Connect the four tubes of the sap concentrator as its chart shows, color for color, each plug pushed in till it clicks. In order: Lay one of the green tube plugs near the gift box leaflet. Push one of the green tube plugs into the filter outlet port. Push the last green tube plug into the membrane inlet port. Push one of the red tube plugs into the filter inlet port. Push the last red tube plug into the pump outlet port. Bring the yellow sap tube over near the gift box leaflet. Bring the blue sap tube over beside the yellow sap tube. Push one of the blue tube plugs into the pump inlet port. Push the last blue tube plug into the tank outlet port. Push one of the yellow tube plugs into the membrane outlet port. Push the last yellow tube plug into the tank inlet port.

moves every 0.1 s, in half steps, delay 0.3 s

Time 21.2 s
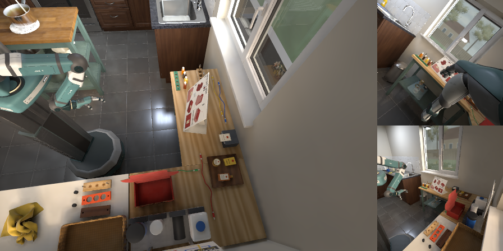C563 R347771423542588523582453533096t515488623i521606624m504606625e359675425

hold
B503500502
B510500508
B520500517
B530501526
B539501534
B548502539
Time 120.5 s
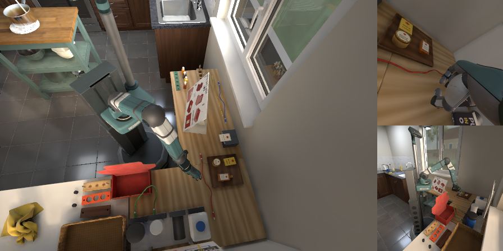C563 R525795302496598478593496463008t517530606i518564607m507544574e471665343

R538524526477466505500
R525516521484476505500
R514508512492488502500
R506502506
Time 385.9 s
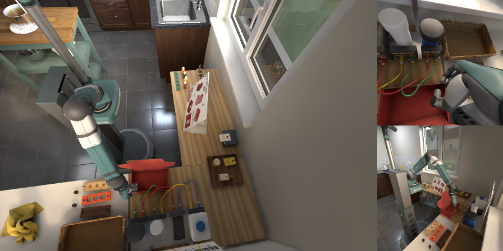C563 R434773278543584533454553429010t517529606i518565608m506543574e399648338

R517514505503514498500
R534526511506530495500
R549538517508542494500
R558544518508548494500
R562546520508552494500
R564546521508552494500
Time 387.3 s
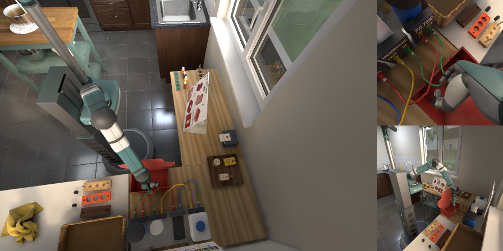C563 R462793286565576500424564486010t517529606i518565608m506543574e418664337

hold
R500512500
R500524500
R500530500
R500530500
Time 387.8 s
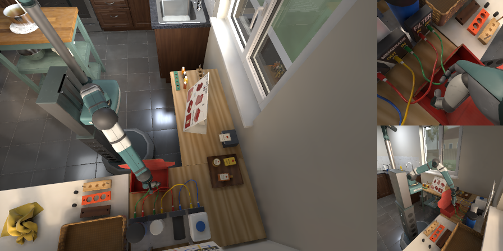C563 R462793286565576500425564486010t517529606i518565608m506543574e418665336

R498528501
R498524501i499501500
R500516500
R500506500i499501499
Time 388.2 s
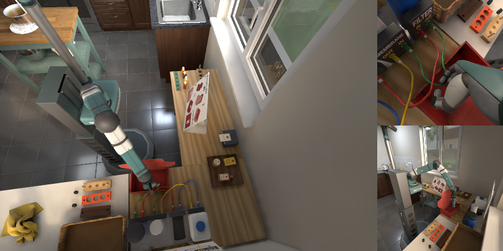C563 R462799286565576500424564486010t517529606i518565608m506543574e420670335

hold
Rt500505500i500496500
hold
Ri500496501
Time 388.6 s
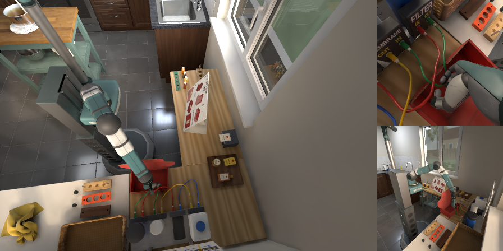C563 R462802286565576500424564486010t517529606i518565607m506543574e420671334

Ri501495500
Rt501501500i501495500
Rt501502500i501495500
Rt500503500i500495500
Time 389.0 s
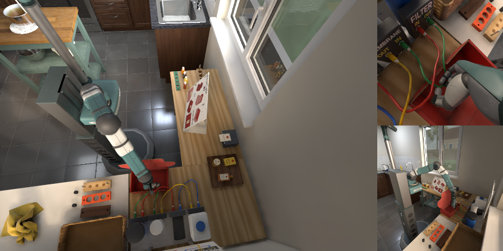C563 R462802286565576500424564486003t517534607i518560608m506543574e420671334

Rt500503500i500495500
Rt500503500i501495500
Rt500503500i501495499
Rt500503500i501495499
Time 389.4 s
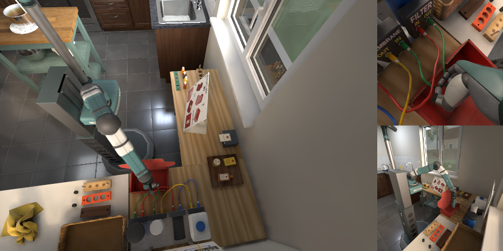C563 R462802286565576500424564486000t518536607i519554608m506543574e420671334

Rt500504500i500496499
Rt500505500
Rt500506499
Rt500506499
Rt500507498
hold
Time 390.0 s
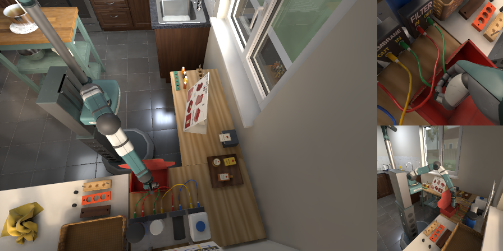C563 R462802286565576500424564486000t517540608i519551609m506543574e420671334

Rt501504497i501496497
Rt502506495i502494495m500500497
Rt502508494i502492494
Rm500500497
Rt501508496m500500497
Rm500500497
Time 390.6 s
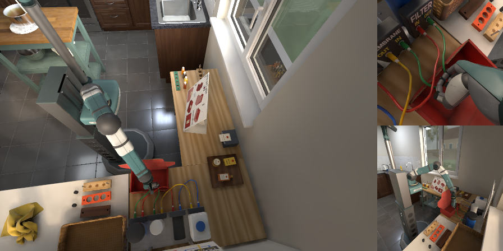C563 R462802286565576500424564486000t517541607i521551608m506543572e420671334

Rm500500497
Rm500500497
Rm500500497
Rm500500497
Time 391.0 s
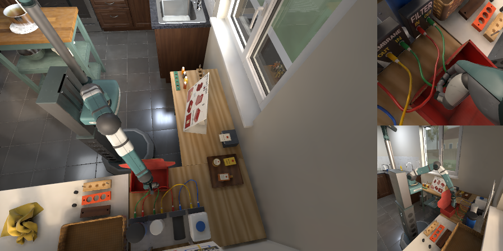C563 R462802286565576500424564486000t517541607i519551608m506544568e420671334

Rm500500497
Rm500501498
Rm500501498
hold
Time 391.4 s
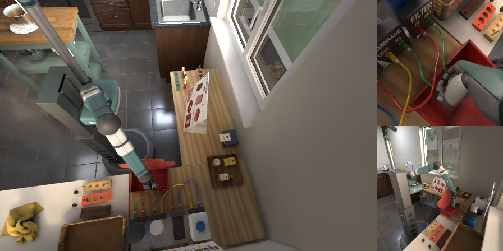C563 R462802286565576500424564486000t517541607i519551608m507544565e420671334

Rm500501499
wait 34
R500480500504506502500
R498462501509514505500t501504497i501496497m500500502
R493460501516528510500t501496499i500506499m500498506
R486470498520540512500t500489500i498513499m500499507
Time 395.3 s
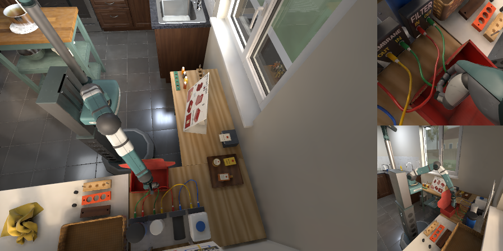C563 R462801286564576500424564487000t517541607i519551608m507545563e420670334

R480486498520548515500t500488500i498514500m500499508
R479498499518550516500m500500506
R479502499516550518500m500499504
R479502499515548519500m500500502
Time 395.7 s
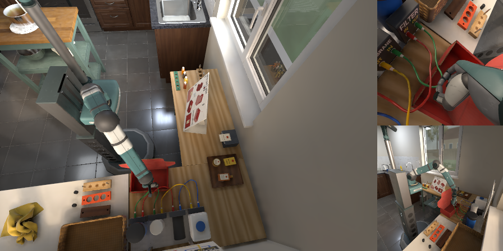C563 R459794285558581494419558513002t517535607i518559607m507544569e419668335

R482504499511540517500
R488504497508528514500
R494502499505516509500
hold
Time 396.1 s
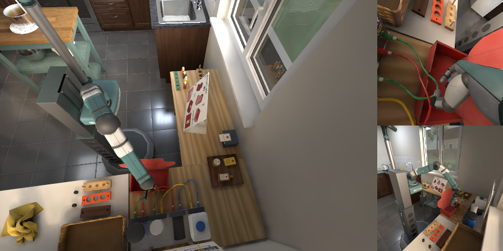C563 R454795285542589486424544548011t517529607i517566608m507543574e419673333

R500500500500500500500
hold
hold
hold
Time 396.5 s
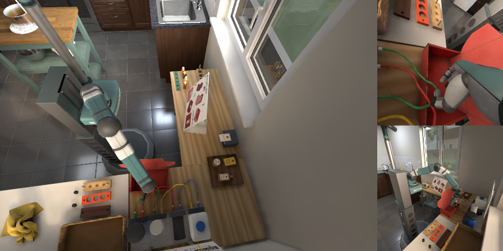C563 R453795284536592484427538557011t517528607i517566608m507543574e420675332

R501512502
R501524502
R500530500
R500528500
R500524500
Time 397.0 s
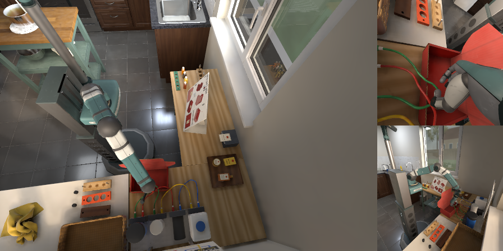C563 R453797285536592484427538556011t517528607i517566608m507543574e420677332

R502520499
R500514500
hold
hold
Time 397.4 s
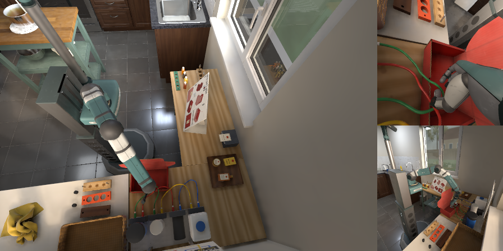C563 R453803284536592484427538556011t517528607i517566608m507543574e421681331

Rt500505500i500495500
hold
Ri501495500
Ri501495500
Ri500495500
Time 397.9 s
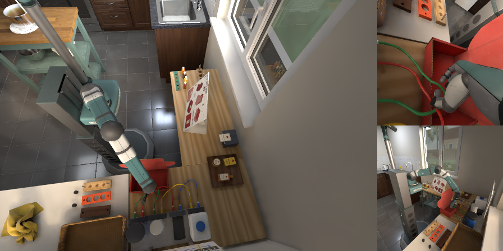C563 R453804284536592484427539556008t517531607i518564608m507543574e421681330

Rt500501500i500495500
Rt500503500i500495500
Ri501495500
Rt501503500i501495500
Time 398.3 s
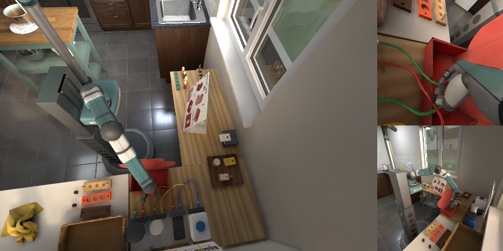C563 R453804284536592484427539556002t517534607i518557608m507543574e421681330

Rt501504500i501495499
Ri500499499
Rt501502498i500497498
Rt501504497i501494497m500500498
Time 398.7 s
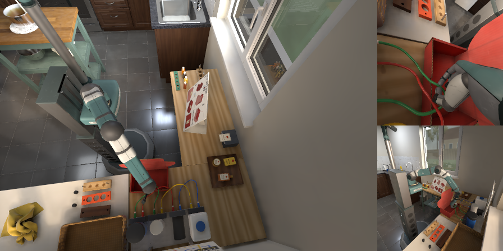C563 R453804284536592484427539556000t517535608i519553609m507543574e421681330

Rt501506496i501492495m500500497
Rm500500497
Rm500500497
Rm500500497
Rm500500497
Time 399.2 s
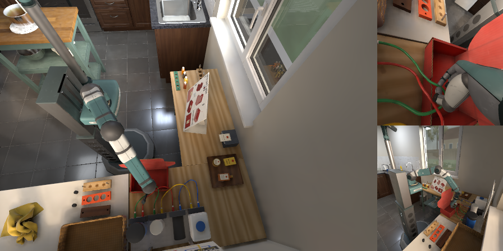C563 R453804284536592484427539556000t517536607i519553608m507544572e421681330

Rm500500497
Rm500500497
Rm500500497
Rm500500497
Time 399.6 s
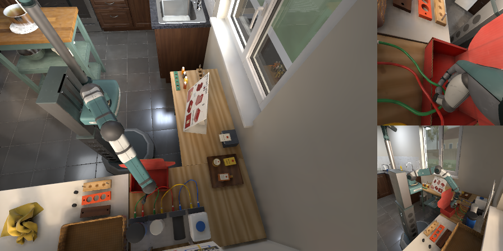C563 R453804284536592484427539556000t517536607i519553608m507544568e421681330

R501498502
R501490502m500501498
R500480500
R500474500
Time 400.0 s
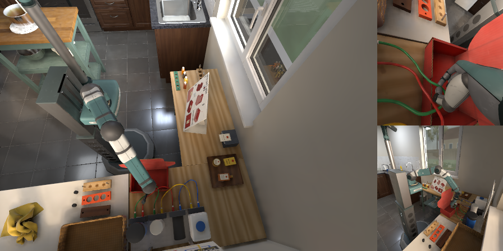C563 R453804284536592484427539556000t517536607i519553608m507544564e421681330

R500474503
R501474502
R501476502
R501486502
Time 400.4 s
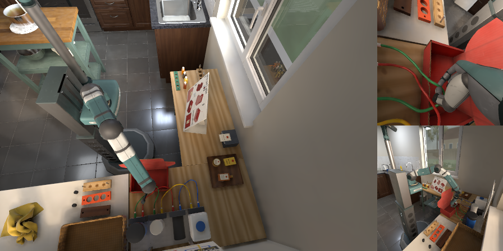C563 R453799284536592484427539556000t517535607i519553608m507545563e420678331

R501494502
hold
hold
hold
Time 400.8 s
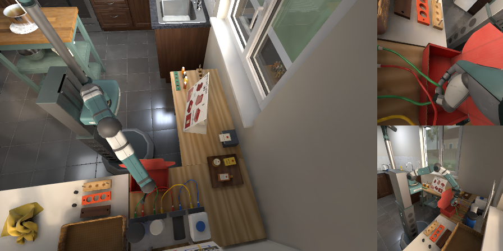C563 R453796284536592484427539556000t517535607i519552608m507545563e420675332

R494486499
R483474495500502500500
R471474495500506500500
R462480497500508500500
R456490499500510500500
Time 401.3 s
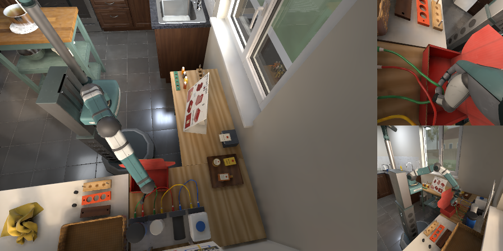C563 R451793283536592484427539557000t517535607i519552608m507545563e418673332

R453496499500510500500
R456504502500508500500
R460508504500508500500
R469516506
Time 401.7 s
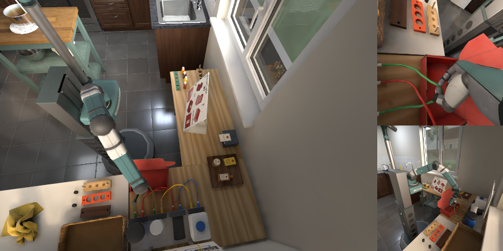C563 R442791283535592481431539561000t517535607i519552608m507545563e413668331

R481524508
R489530509
R495530509
R497528510
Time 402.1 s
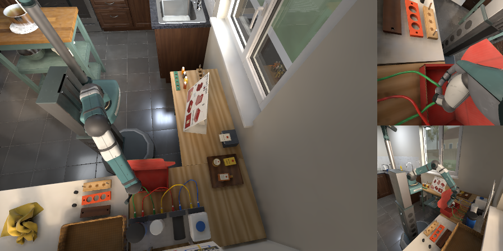C563 R435794283535592480434539564000t517535607i519552608m507545563e410668329

R499524508
R498514504t500501500i500501500m500500502
Rt499488503i498516503m500497504
Rt498481503i496526502m499499509
